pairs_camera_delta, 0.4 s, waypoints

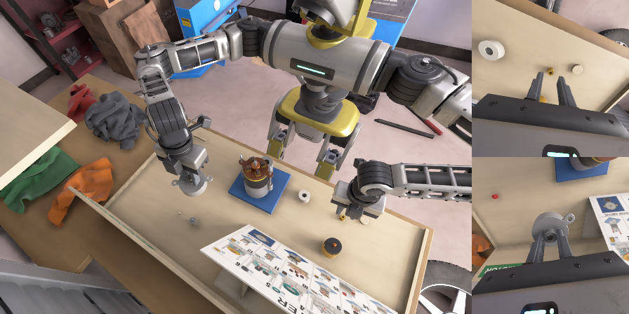R -117 54 610, 6 62 78, 90 31 -31, 24. L 313 158 674, 11 54 84, 90 31 -32, 28. Base. Camera 1586, -11 -54 -83

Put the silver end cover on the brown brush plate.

R: position x=+129 y=-63 z=-9 rotation rx=+1.8 ry=+14.5 rz=+23.7 grip=-12 | L: position x=+0 y=+0 z=+0 | base forward=+0 left=+0 turn_left=+0.0
